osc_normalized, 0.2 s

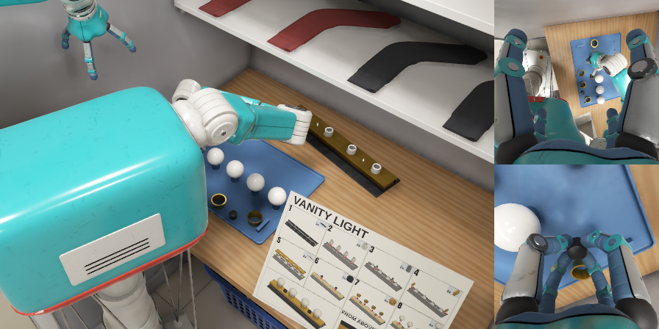R 286 -343 65, 0 1 -100, 88 47 0, 19, tips 0 -15 122, 16 0 122, 0 17 123, -17 0 123. L 273 -140 510, 32 -19 -93, 78 -50 37, 126, tips 0 73 123, 73 0 123, 0 -73 123, -73 0 123. Base. Camera -698 70 1157, 58 -36 -73, -51 -86 2

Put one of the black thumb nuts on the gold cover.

[0.057, -0.193, 0.180, 0.006, -0.013, -0.152, 0.93, 0.000, 0.000, 0.000, 0.000, 0.000, 0.000, 0.000, 0.000, 0.000, 0.000, 0.000, 0.000, 0.000, 0.000, 0.000, 0.000, 0.000, 0.000, -1.00, 0.000, 0.000, 0.000, 0.000, 0.000, 0.000, 0.000, 0.000, 0.000, 0.000, 0.000, 0.000, 0.000, 0.000, 0.000]
